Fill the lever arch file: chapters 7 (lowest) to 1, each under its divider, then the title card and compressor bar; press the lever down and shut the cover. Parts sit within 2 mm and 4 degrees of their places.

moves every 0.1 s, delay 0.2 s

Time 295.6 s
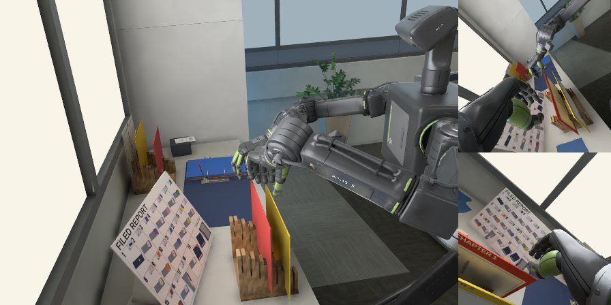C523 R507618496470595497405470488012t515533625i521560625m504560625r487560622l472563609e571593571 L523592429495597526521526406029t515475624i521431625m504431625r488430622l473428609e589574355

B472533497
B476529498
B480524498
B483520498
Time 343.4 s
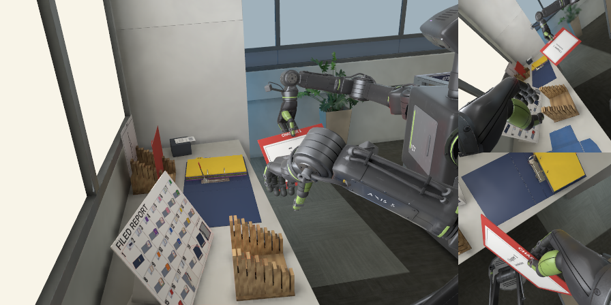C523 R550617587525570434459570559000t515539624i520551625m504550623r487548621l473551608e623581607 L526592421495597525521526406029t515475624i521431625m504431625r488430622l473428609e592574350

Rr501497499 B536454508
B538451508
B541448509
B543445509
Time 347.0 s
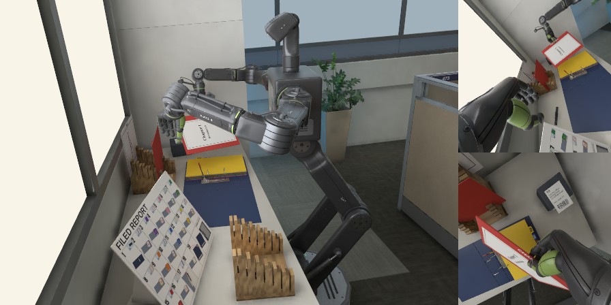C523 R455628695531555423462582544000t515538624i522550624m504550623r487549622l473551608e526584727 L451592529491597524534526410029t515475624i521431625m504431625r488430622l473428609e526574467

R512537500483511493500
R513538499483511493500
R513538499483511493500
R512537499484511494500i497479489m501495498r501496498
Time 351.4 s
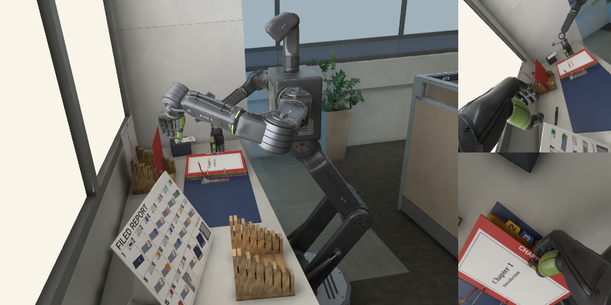C523 R465676689501555417488583555000t515539624i521552625m504551624r487550622l472555610e533591728 L451592529491597524534526410029t515475624i521431625m504431625r488430622l473428609e526574467

R502499500
R503500500t501528487i498482491m500495497r502494497l502496499
Rt500510497i499494498m500498499r501498499l501499500
Rt500499500i500501500m500501500r500501500l500501500
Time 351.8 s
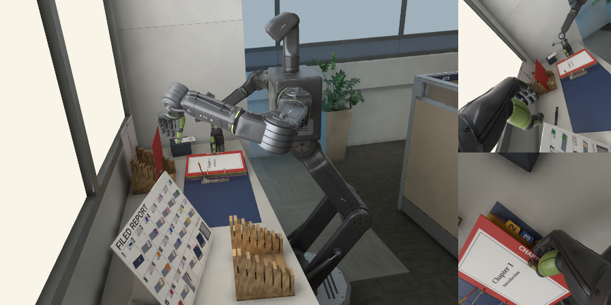C523 R466676689501555416488583554000t515539624i521552625m504551624r487550622l472555610e534590728 L451592529491597524534526410029t515475624i521431625m504431625r488430622l473428609e526574467

R501499500t500497500i500503500m500503500r499503500l501501499
Rt500495500i500504500m500505500r500504499
R500498500501501500500t500495500i500507499m500508500r500510499l500506500
Rt500495500i500506500m500509501r501508500l500505500
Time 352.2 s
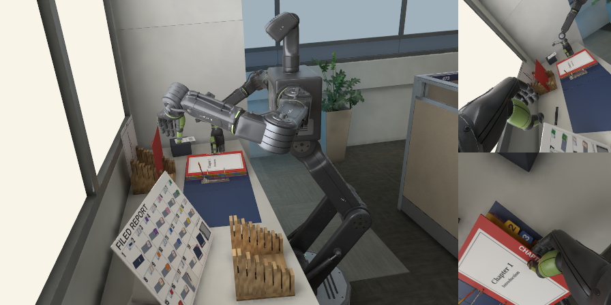C523 R466676689501556417489583555005t515534624i521556625m504554624r487554622l473557609e534590728 L451592529491597524534526410029t515475624i521431625m504431625r488430622l473428609e526574467

Rt500499500i500503500m500510502l500505499
R501499504t500501500m500509502l500503499 L501499500
R500494520503500500500m500509502l500502500
R499488535505499500500m500508503
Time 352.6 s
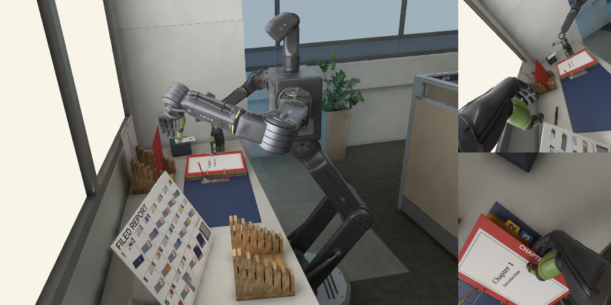C523 R466676691501556417489582556013t515532624i521561625m504561624r487561622l473563609e534590729 L451592529491597524534526410029t515475624i521431625m504431625r488430622l473428609e526574467

R498478527505498501500m500499501
R499471510505497502500m500496500l500499500
R496467497507494505500m500495499
R493467491508490508500
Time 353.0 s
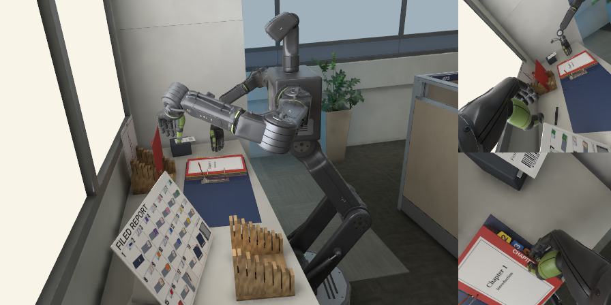C523 R465668700502562422487578561013t515533624i521560625m504563626r487561622l473563609e537586730 L451592529491597524534526410029t515475624i521431625m504431625r488430622l473428609e526574467

R489471487509486510500
R487476484509483511500
R484477481510481513500
R482477479511480514500
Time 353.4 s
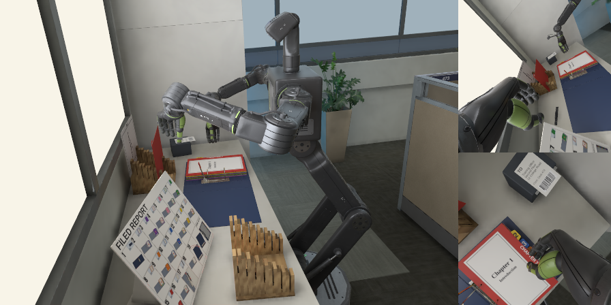C523 R460655695508574434460563566012t515533624i521560625m504560625r487561622l473563609e538583730 L451592529491597524534526410029t515475624i521431625m504431625r488430622l473428609e526574467

R479476475511480513500
R474474472511481513500
R468472468512482514500e471506492
R463471464512482514500e465507489
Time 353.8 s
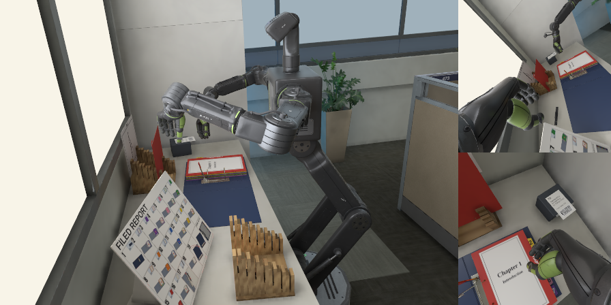C523 R450645685509586451431541560012t515533624i521560625m504560625r487561622l473563609e532585729 L451592529491597524534526410029t515475624i521431625m504431625r488430622l473428609e526574467

R461469462512481514500e460505485
R462470463512482514500
R462470463512482514500
R463472463512482514500
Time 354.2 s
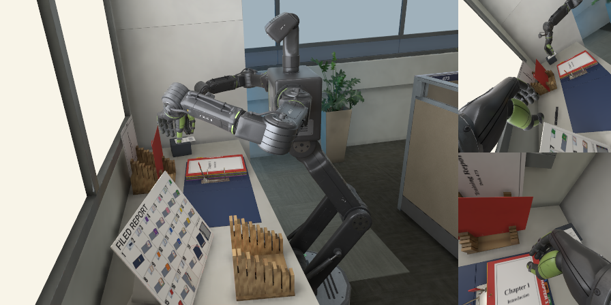C523 R432633670501595470411515543012t515533624i521560625m504560625r487561622l473563609e516587723 L451592529491597524534526410029t515475624i521431625m504431625r488430622l473428609e526574467

R464475464512482514500
R466479465512481514500
R469483467512481515500
R471486468511482515500
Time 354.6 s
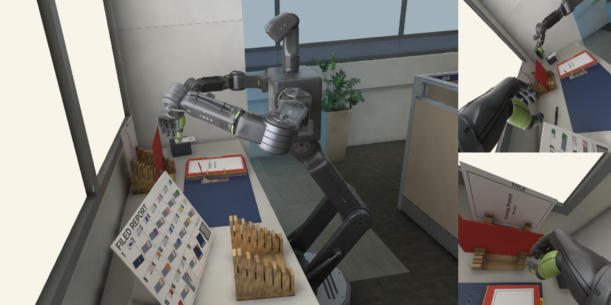C523 R415623655488598487402490517012t515533624i521560625m504560625r487561622l473563609e501588713 L451592529491597524534526410029t515475624i521431625m504431625r488430622l473428609e526574467

R475488472509484513500
R479491477508486511500
R485494484505490508500
R491495490503493505500
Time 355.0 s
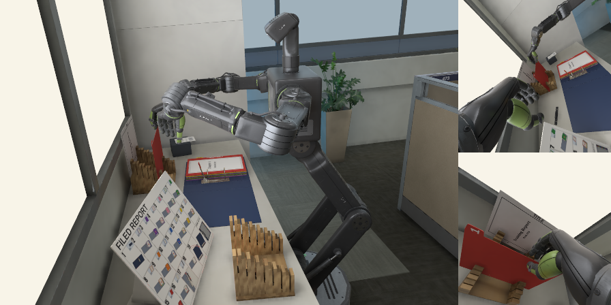C523 R405619645474597496404474494012t515533624i521560625m504560625r487561622l473563609e492588706 L451592528491597524534526410029t515475624i521431625m504431625r488430622l473428609e526574467

R496497497
R500498500
R501499501500500501500
hold
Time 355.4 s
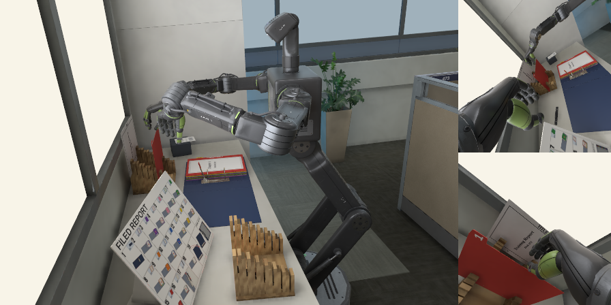C523 R402618642470595497405470487012t515533624i521560625m504560625r487561622l473563609e491588704 L451592528491597524534526410029t515475624i521431625m504431625r488430622l473428609e526574467

hold
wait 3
R502499502
hold
hold
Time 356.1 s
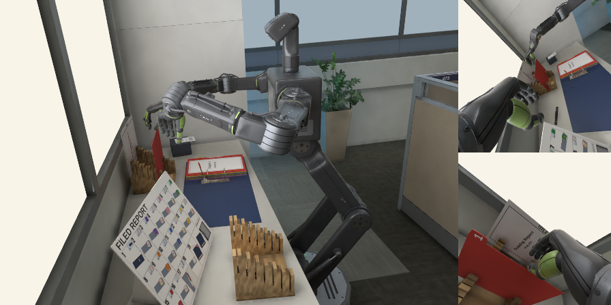C523 R402618643470595497406470487012t515533624i521560625m504560625r487561622l473563609e491589704 L451592528491597524534526410029t515475624i521431625m504431625r488430622l473428609e526574467

hold
R500508500499502500500e500500500
R500517500498503501500e500505499
R501518501e501509499
R501514501
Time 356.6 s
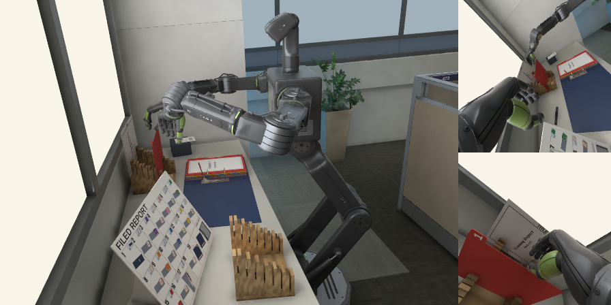C523 R402620643470595497405470489012t515533624i521560625m504560625r487561622l473563609e491589704 L451592528491597524534526410029t515475624i521431625m504431625r488430622l473428609e526574467

R501512501
R502512500
R501512501
R501510501
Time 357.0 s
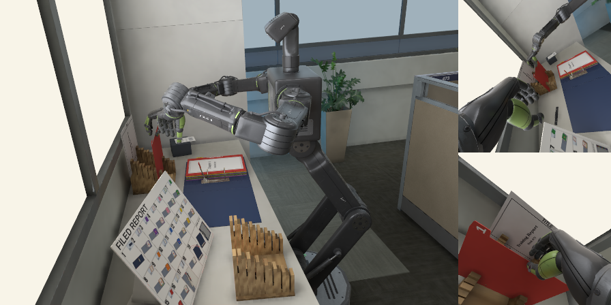C523 R402627643469595496405469490012t515533624i521560625m504560625r487561622l473563609e492593704 L451592529491597524534526410029t515475624i521431625m504431625r488430622l473428609e526574467

R501506501
hold
hold
Rt500499500i500495500m500495500r500494500l500495500
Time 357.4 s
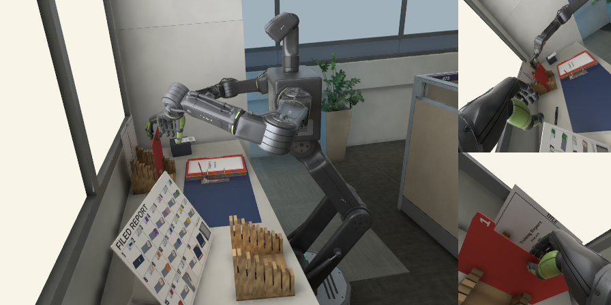C523 R402630643469595496406469490012t515533624i521560625m504560625r487561622l473563609e492594704 L451592528491597524534526410029t515475624i521431625m504431625r488430622l473428609e526574467

hold
Ri500495500m500495500r500494499l500495500
Ri500494500m500495500r500494499l500495500
Ri500495500m500495500l500495500
Rt501510498i499495498m500498499
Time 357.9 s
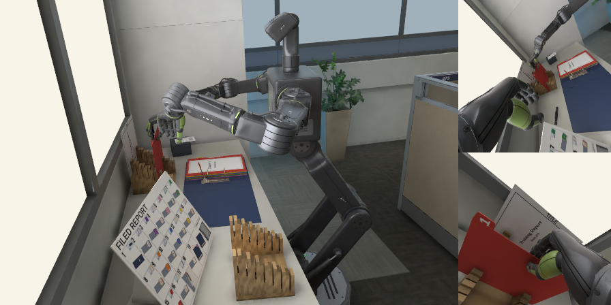C523 R402630643469595496406469490008t515532624i521555626m504555625r487555622l473558609e492594704 L451592528491597524534526410029t515475624i521431625m504431625r488430622l473428609e526574467

Rt500505500i500498499m500498499
Rt500503500i500499500r500497500l500497500
Rt502516494i500492497m500495498r500496500l500496500
Rt504531485i498483492m501492496l500497499
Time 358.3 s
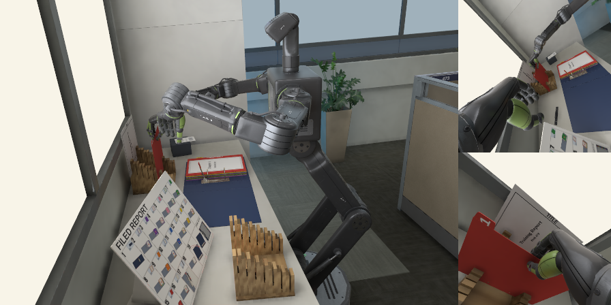C523 R402630643469595496405469490001t515534624i521550625m504551625r487551621l473553609e492594704 L451592528491597524534526410029t515475624i521431625m504431625r488430622l473428609e526574467

Rt505538479i498480489m501490495r501495498l501497499
Rt505536480i497482491m501492496r502494497l501497499
Rt505536480i497481490m500491496
hold
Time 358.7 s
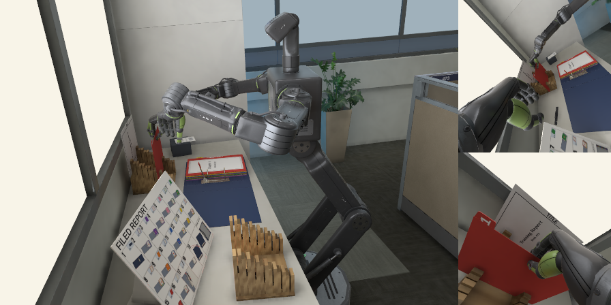C523 R402631643469595496405469490000t515537623i521547624m505548624r487549622l472552610e492594704 L451592528491597524534526410029t515475624i521431625m504431625r488430622l473428609e526574467

R500498501500501500500m500491495l502496499
R500496501
R500492501
R501484500500499499500
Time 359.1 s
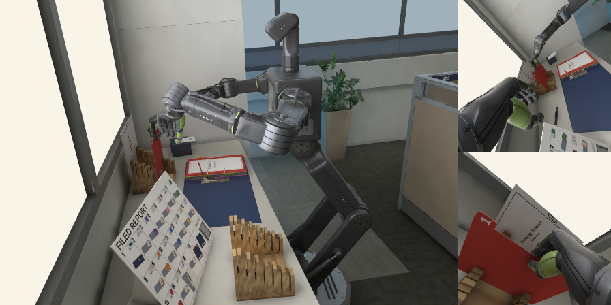C523 R402630643470595497405470490000t515537623i521547624m504548624r488548621l472551610e492594704 L451592528491597524534526410029t515475624i521431625m504431625r488430622l473428609e526574467

R501477501501498496500
R500469502501498493500
R501463502501497491500
R503463505500499489500
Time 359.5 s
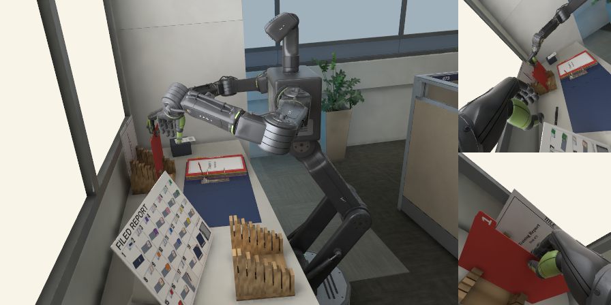C523 R402623643474597497404474487000t515537623i521547624m504548624r488548621l473550610e490588703 L451592529491597524534526410029t515475624i521431625m504431625r488430622l473428609e526574467

R506468508499502487500
R508477510498504487500t505535481i497479489r500498499l499499500e496482496
R509486511497506489500e498488498
R507493511497507492500e500493501
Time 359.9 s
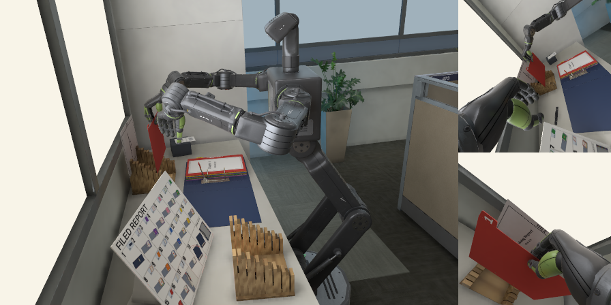C523 R404609645491600496401491487000t516538623i521548625m504547624r489546620l474548609e487580701 L451592528491597524534526410029t515475624i521431625m504431625r488430622l473428609e526574467

R505497508498506495500
R504499505499503497500
hold
R501498501
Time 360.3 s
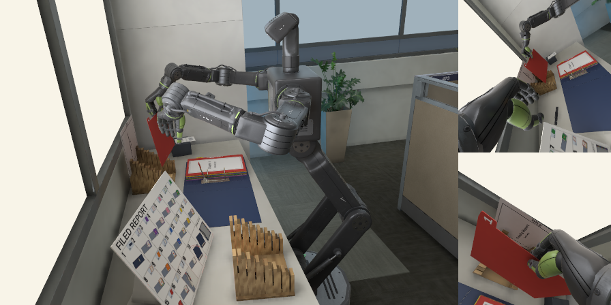C523 R407607648501600492400501496000t516538623i521548625m504547624r488547621l473547609e488578701 L451592528491597524534526410029t515475624i521431625m504431625r488430622l473428609e526574467

hold
hold
hold
R503500503499502499500
R505501507498504497500
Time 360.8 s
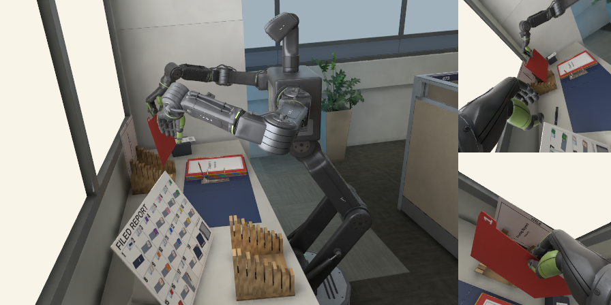C523 R407607648502600492400501496000t516538623i521548625m504547624r488547621l473547609e488578701 L451592528491597524534526410029t515475624i521431625m504431625r488430622l473428609e526574467

R508502513496507493500
R511503517495510490500
R514504522494513487500
R516505526493515485500
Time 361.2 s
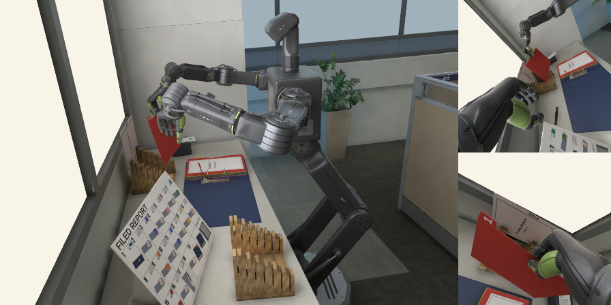C523 R411608654512598485401513508000t516538623i521548625m504547624r488547621l473547609e489578703 L451592528491597524534526410029t515475624i521431625m504431625r488430622l473428609e526574467

R518506528492516484500
R519507529492517483500
R519507529492517483500
R519506529492517483500t504534482i497478488r500499499
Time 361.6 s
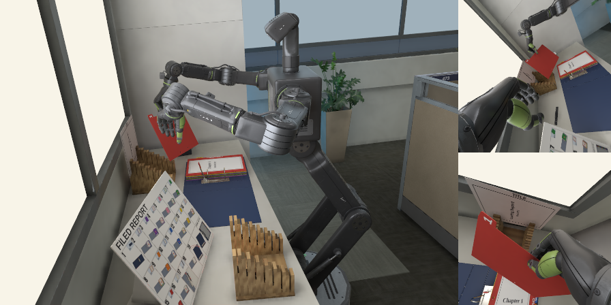C523 R418611663527592470410535526000t516538623i521548625m504547624r488547621l473547609e493579707 L451592529491597524534526410029t515475624i521431625m504431625r488430622l473428609e526574467

R520507528492517483500
R521510528491517484500
R523515527490517485500
R526520526488516486500e519508516
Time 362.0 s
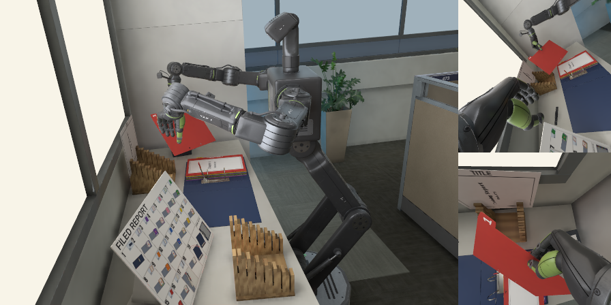C523 R428615676538576447433562541000t516538623i521548625m504547623r488547620l473547609e497581711 L451592529491597524534526410029t515475624i521431625m504431625r488430622l473428609e526574467

R529527524486516487500
R532533522485517489500
R535538520484516490500
R536541519483516491500
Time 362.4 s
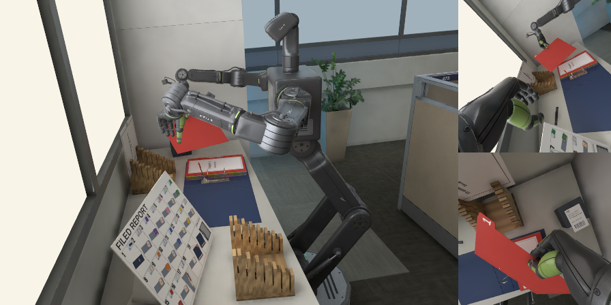C523 R439626684535558427454579540000t516538623i521548625m504547623r488547620l473547609e509586720 L451592529491597524534526410029t515475624i521431625m504431625r488430622l473428609e526574467

R536542518483517492500r500499500
R536542518484517492500
R535541516485516492500
R532540513486514493500
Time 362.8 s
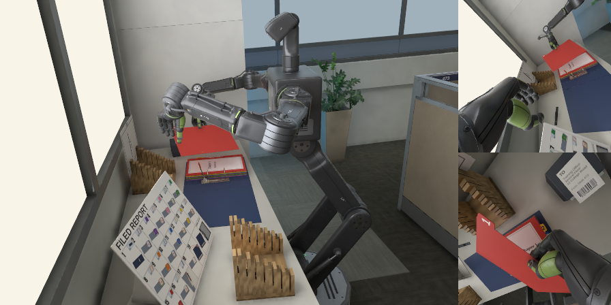C523 R455645691518530406475593526000t516537623i521548625m504547623r488547621l473547609e526590727 L451592529491597524534526410029t515475624i521431625m504431625r488430622l473428609e526574467

R526537508488512494500
R520533503491509495500
R513526498495505497500
R508520495498502499500
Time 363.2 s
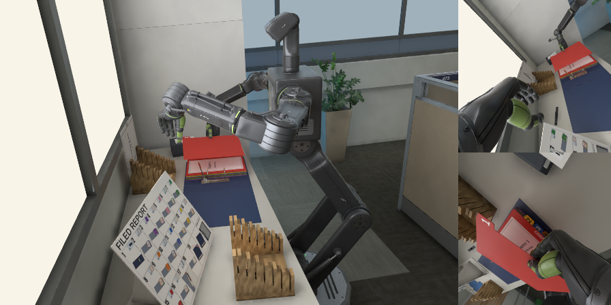C523 R464659694505514401485598514000t515537623i521548625m504547623r488547621l473547609e533593728 L451592529491597524534526410029t515475624i521431625m504431625r488430622l473428609e526574467

R504513495499501500500e496502499
R502508496e496501499
hold
hold
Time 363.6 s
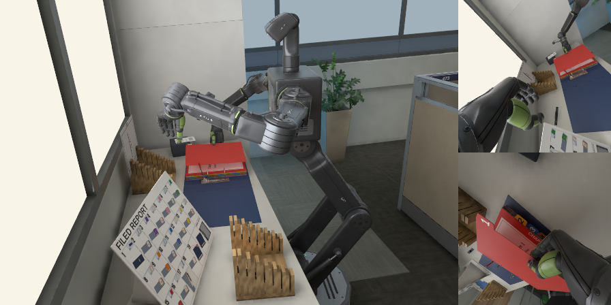C523 R465666692503512401486598511000t515537623i521548625m504547623r488547621l473547609e532595727 L451592529491597524534526410029t515475624i521431625m504431625r488430622l473428609e526574467

hold
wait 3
R501498498
hold
hold
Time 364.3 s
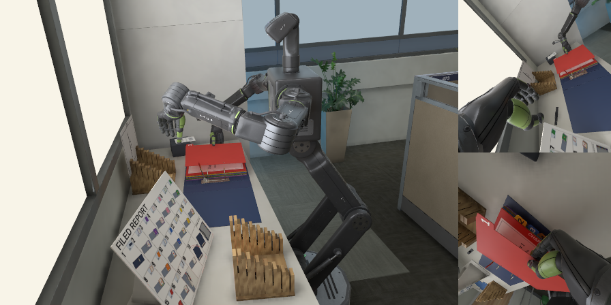C523 R465666692503512401486598512000t515537623i521548625m504547623r488547621l473547609e532595727 L451592529491597524534526410029t515475624i521431625m504431625r488430622l473428609e526574467

hold
Rt503534482i497478487m501491495
hold
hold
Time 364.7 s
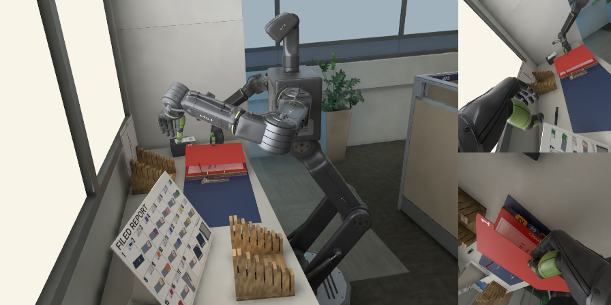C523 R465666692503512401486598512000t515537623i521547625m504547623r488547621l473547609e532595727 L451592529491597524534526410029t515475624i521431625m504431625r488430622l473428609e526574467

R502503495501501499500
R502507491503502498500
R502507492503502498500
R502504495502501499500
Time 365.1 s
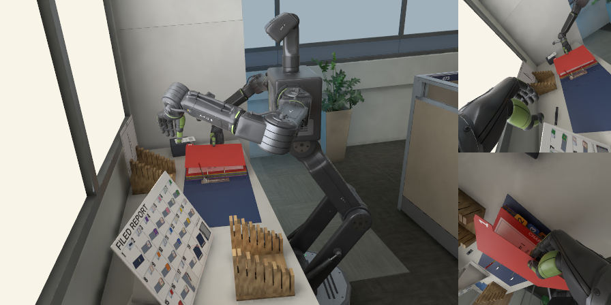C523 R465668690502514401488598514000t515537623i521547624m503547623r488547621l473547609e532595727 L451592529491597524534526410029t515475624i521431625m504431625r488430622l473428609e526574467

R502505498
R501508501501500500500
R501509501
R501508501501500500500
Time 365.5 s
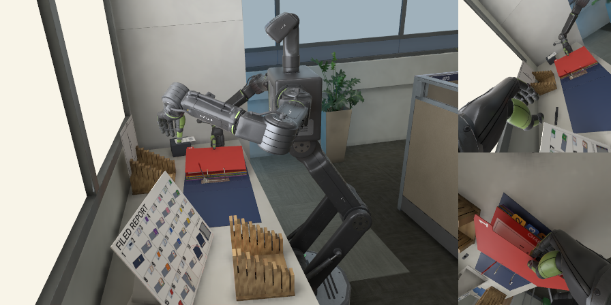C523 R466671689501516401489598516000t515537623i521547624m503547623r488547621l473547609e532596727 L451592529491597524534526410029t515475624i521431625m504431625r488430622l473428609e526574467

R501503500504500500500i497479488r500500501
R501498500509500500500
R501497499513500500500
R501499499517500501500r501495497
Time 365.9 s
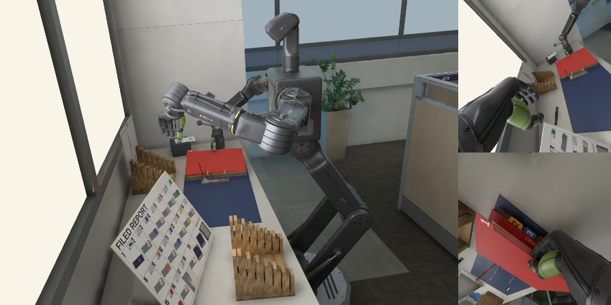C523 R466673689501525403490596525000t515537623i521547624m503547623r488547622l473547609e532595727 L451592529491597524534526410029t515475624i521431625m504431625r488430622l473428609e526574467

R501501499519500501500
R500501499518500501500
R500501499515501501500i497478487m503491494r501497498l501499499
R500501498511501500500
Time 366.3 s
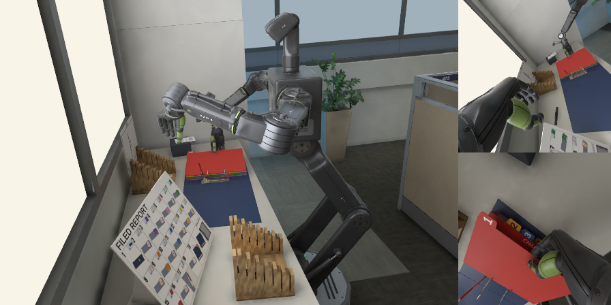C523 R466675689500549413489587549000t515537623i521547624m503547623r488547621l472549609e534591729 L451592529491597524534526410029t515475624i521431625m504431625r488430622l473428609e526574467

R500501499506500500500
hold
hold
hold
